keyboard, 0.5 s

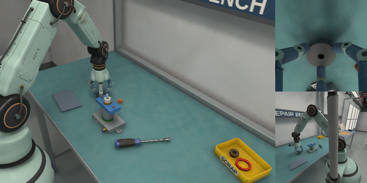R -167 703 1035, 0 100 0, 93 0 -36, 46, tips 0 -31 146, 27 15 145, -27 15 146. Base. Camera 1591, 2 55 83, 100 -3 0

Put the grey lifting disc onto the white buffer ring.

> d7 r87 s25 x15
